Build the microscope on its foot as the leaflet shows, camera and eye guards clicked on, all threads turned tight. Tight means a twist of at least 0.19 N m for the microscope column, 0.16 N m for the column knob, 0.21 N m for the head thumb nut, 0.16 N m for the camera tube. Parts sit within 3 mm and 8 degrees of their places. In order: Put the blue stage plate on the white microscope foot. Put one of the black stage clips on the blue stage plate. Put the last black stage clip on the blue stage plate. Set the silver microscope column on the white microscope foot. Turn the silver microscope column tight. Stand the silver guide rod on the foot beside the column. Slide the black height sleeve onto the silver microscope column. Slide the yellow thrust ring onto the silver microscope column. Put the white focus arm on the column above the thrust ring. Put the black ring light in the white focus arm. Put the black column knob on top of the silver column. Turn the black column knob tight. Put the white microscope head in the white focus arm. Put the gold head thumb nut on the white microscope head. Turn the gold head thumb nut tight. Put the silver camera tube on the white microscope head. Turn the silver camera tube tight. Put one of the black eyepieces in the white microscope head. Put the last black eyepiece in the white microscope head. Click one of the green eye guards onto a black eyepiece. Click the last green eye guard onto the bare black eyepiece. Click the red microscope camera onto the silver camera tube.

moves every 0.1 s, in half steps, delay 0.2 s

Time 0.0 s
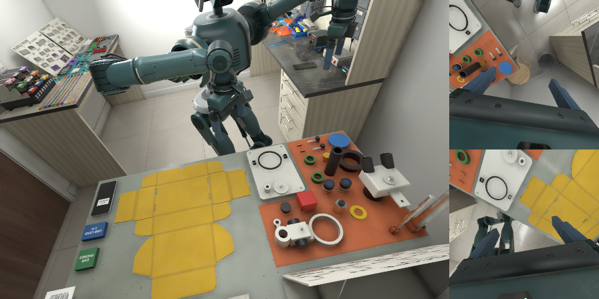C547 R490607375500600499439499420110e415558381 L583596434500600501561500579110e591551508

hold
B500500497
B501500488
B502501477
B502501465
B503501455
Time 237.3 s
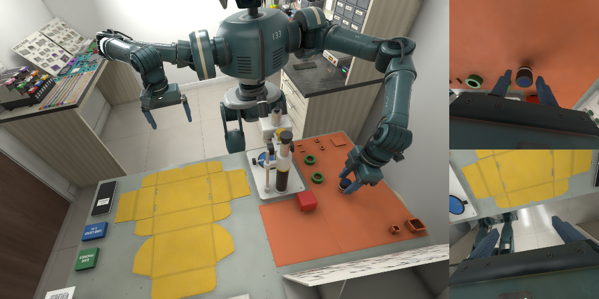C547 R440607386499600500401499485110e391558443 L575659345474597503487500401051e618585410

hold
L500498500500498500460
L500498500500498500460
L500500500500500500460
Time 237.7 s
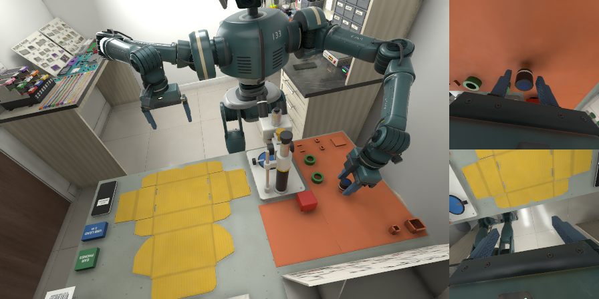C547 R440607386499600500401499485110e391558443 L575660345474597503488500401051e618586410

L500500500500500500460
L500500500500500500467
hold
hold
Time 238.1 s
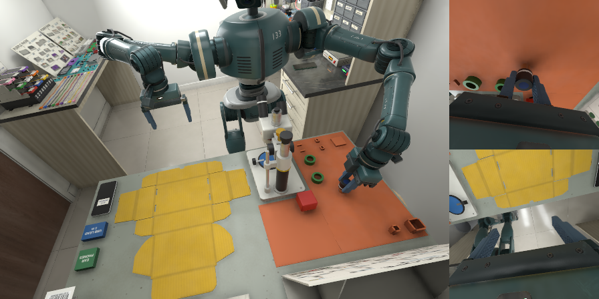C547 R440607386499600500401499485110e391558443 L575660345474597503488500401032e618586410

hold
L502478501
L505456509498504499500
L516444541488516496500
L528444574481528492500
L536444593479534491500e583452585
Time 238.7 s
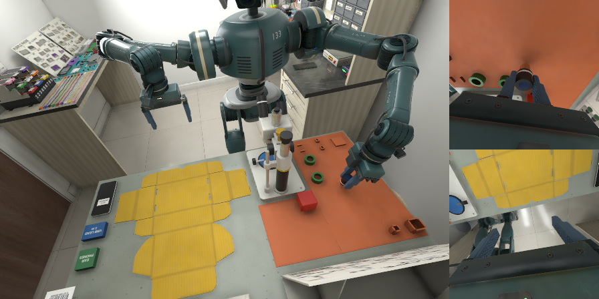C547 R440607386500600500401500485110e391558443 L577652349476597501483497402032e624581414

L535444597479536491500e574458590
L525440594479536491500
L512436591479536488500
L494432585480538487500
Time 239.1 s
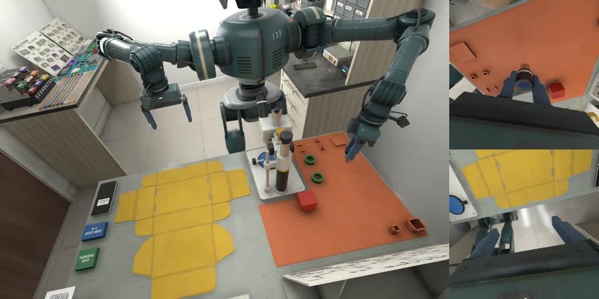C547 R440607386500600500401499485110e391558443 L584637372482598488454481413032e640572433

L477426579481538485500
L464422574483536483500
L455418572482536481500
L451418571482536481500e491452511
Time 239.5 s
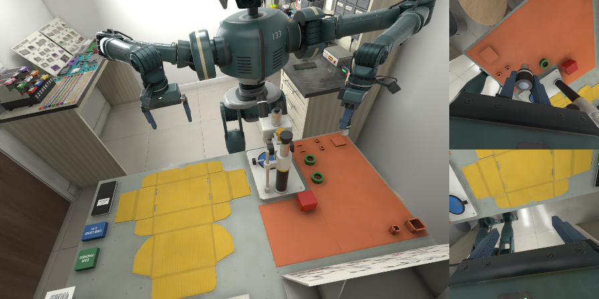C547 R440607386499600500401499485110e391558443 L580623387487597478433475430032e646567445

L447418570481538482500
L438428561482538481500
L429440551483536479500
L414456534483534479500
